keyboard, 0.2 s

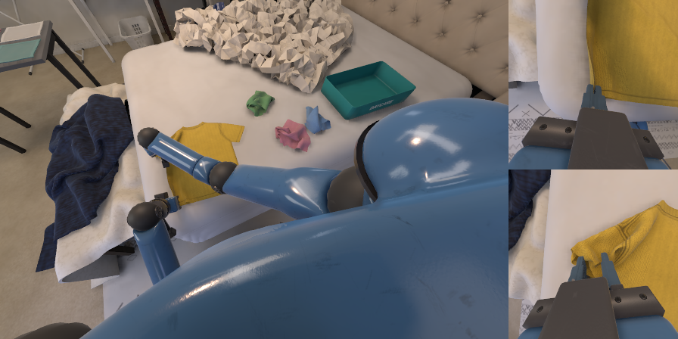R -434 664 462, -32 87 38, 77 0 64, 30. L -321 655 208, -13 88 46, 97 0 26, 3. Base. Camera 691, 0 88 48, 100 0 0

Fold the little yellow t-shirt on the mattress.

R> a1 s2 x10 L> z2
